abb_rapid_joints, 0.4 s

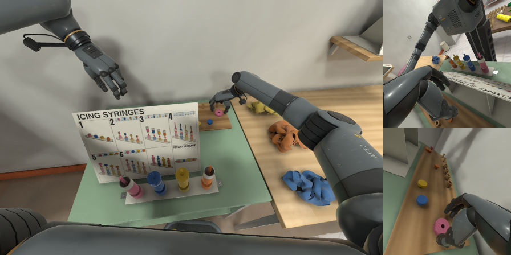R joints 64 35 -62 55 102 -55 -51, 697 -119 43, 0 0 -100, 34 94 0, 52, tips 17 13 124, 27 81 124, 6 81 125, -13 40 66. L joints 98 86 -89 93 146 -90 -88, 503 293 304, 0 0 -100, 41 91 0, 51, tips 17 -13 124, 27 -81 124, 6 -81 124, -13 -40 66. Torso joints 658. Base. Camera 125 4 605, 61 3 -79, 5 -100 0
T_ROB_R: MoveAbsJ [63.6,35.4,-61.8,55.4,101.9,-55.4,-51.3], vmax, fine, tool0;
T_ROB_R: g_MoveTo 51.5;
T_ROB_R: Set_thumb [17.1,12.8,123.6];
T_ROB_R: Set_index [26.6,80.7,124.3];
T_ROB_R: Set_middle [5.6,80.9,124.7];
T_ROB_R: Set_ring [-13.1,40.2,66.5];
T_ROB_L: MoveAbsJ [98.4,86.4,-89.3,92.9,146.2,-90.2,-88.4], vmax, fine, tool0;
T_ROB_L: g_MoveTo 50.9;
T_ROB_L: Set_thumb [17.1,-13.4,123.6];
T_ROB_L: Set_index [26.7,-80.9,124.5];
T_ROB_L: Set_middle [5.6,-80.6,124.4];
T_ROB_L: Set_ring [-13.1,-39.9,66.2];
Set_torso [657.5];
Set_base [0.0,0.0,0.0];

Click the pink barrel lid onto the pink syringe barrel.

T_ROB_R: MoveAbsJ [62.9,33.7,-61.5,52.9,101.8,-55.0,-53.1], vmax, fine, tool0;
T_ROB_R: g_MoveTo 44.6;
T_ROB_R: Set_thumb [17.1,17.3,123.6];
T_ROB_R: Set_index [26.7,76.7,124.3];
T_ROB_R: Set_middle [5.6,76.9,124.7];
T_ROB_R: Set_ring [-13.3,40.3,65.7];
T_ROB_L: MoveAbsJ [90.2,83.0,-91.0,83.7,143.4,-87.8,-97.0], vmax, fine, tool0;
T_ROB_L: g_MoveTo 51.5;
T_ROB_L: Set_thumb [17.1,-12.9,123.6];
T_ROB_L: Set_index [26.4,-81.5,124.5];
T_ROB_L: Set_middle [5.6,-81.0,124.4];
T_ROB_L: Set_ring [-13.2,-40.0,66.1];
